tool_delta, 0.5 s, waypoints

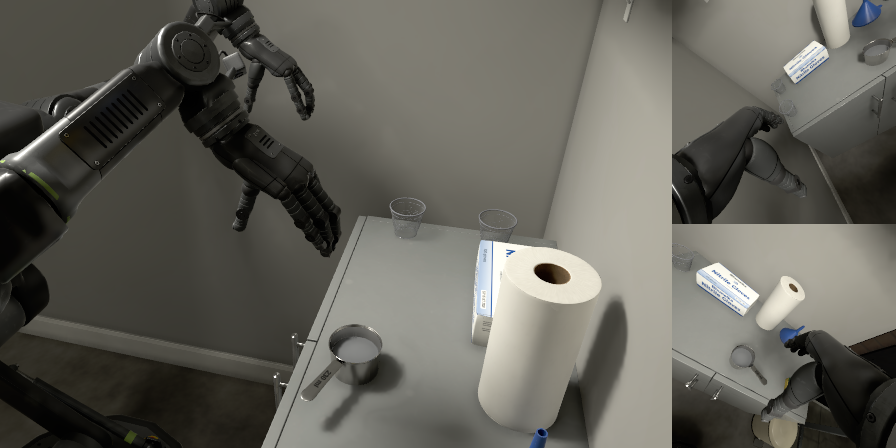R -63 356 543, -1 100 0, 97 1 -25, 96, tips 15 -12 123, 21 106 124, 4 106 125, -13 107 122, -28 104 102. L -115 368 980, -1 100 0, -97 -1 25, 96, tips 15 12 123, 21 -106 124, 4 -106 125, -13 -107 122, -28 -104 102. Camera 1427, 0 54 84, 100 0 0

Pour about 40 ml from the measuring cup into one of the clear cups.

R499502560501500500500 L500498560499499500500
